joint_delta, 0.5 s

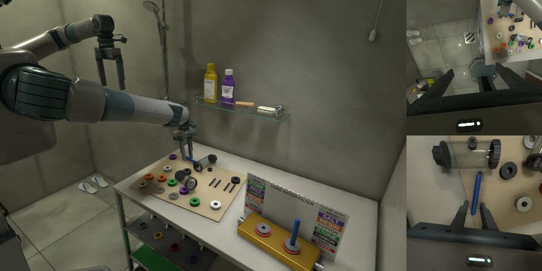R joints 69 7 -88 42 70 -82 145, 739 -133 24, -5 -17 -98, -96 29 0, 36. L joints 105 31 -81 116 -71 99 -92, 490 105 445, 0 0 -100, 0 -100 0, 128. Torso joints 821. Base. Camera -158 -860 678, 75 52 -41, 57 -82 1

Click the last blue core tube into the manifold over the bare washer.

R508507503517502487507464 B500500500
